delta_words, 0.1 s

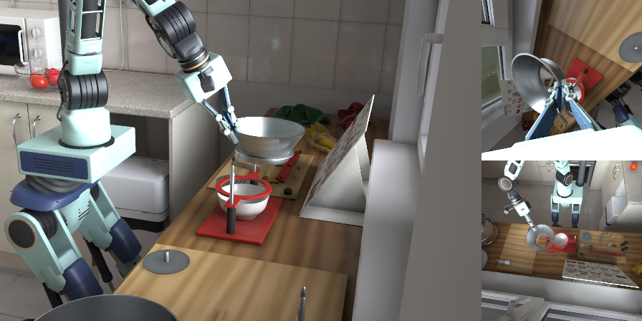R -3 372 1192, 45 87 22, -77 50 -40, 3. Base. Camera 663, 1 34 94, 100 -3 0

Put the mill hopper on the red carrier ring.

R left 18 down 5 away 55 ccw 10 close 3 B500500500
